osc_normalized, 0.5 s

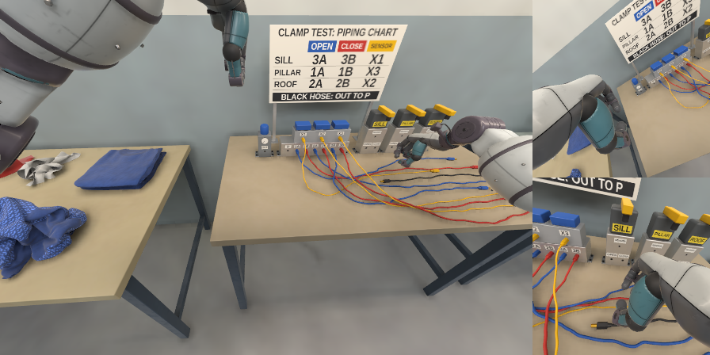R 828 -601 83, 9 34 -93, 95 -30 -1, 14, tips 24 34 133, 26 82 136, 9 54 93. L 655 22 429, 0 0 -100, -100 0 0, 13, tips 24 -34 133, 26 -81 135, 8 -55 93. Base. Head -4 40. Camera 228 -6 529, 76 -5 -64, -7 -100 0

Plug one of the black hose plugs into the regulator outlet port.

[-0.196, -0.018, -0.258, -0.036, -0.065, 0.415, 0.77, 0.000, 0.000, 0.000, 0.000, 0.000, 0.000, 0.000, 0.000, 0.000, 0.000, 0.000, 0.000, 0.000, 0.000, 0.000, 0.78, 0.000, 0.000, 0.000, 0.000, 0.000, 0.000, 0.000, 0.000, 0.000, 0.000, 0.000, 0.000, 0.000, 0.000]
